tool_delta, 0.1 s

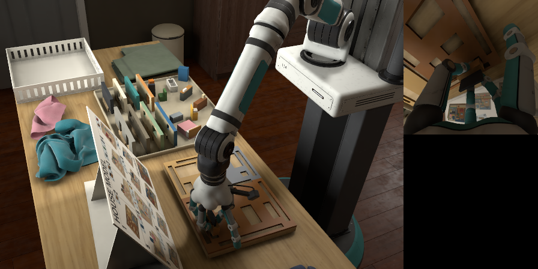R 52 806 714, 2 100 1, -93 2 -37, 16, tips 0 -17 146, 90 -29 145, 9 12 146, -9 12 146, -89 -29 145. Base. Camera 867, 2 60 80, 100 -3 0

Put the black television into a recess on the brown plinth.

R499500502501499500485t500511494i500500500m500493497r500493497l500500500 B500500500
